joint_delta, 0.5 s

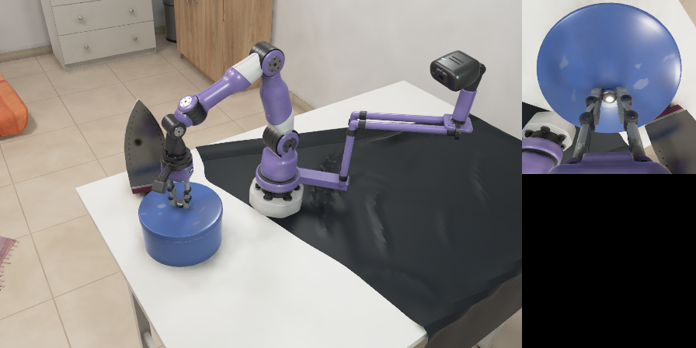R joints 44 8 111 0 61 -44, 206 -199 983, 0 0 -100, 0 -100 0, 19. Camera 988 140 1716, -78 -15 -61, -22 98 4

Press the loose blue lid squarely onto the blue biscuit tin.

R500518521500460501482
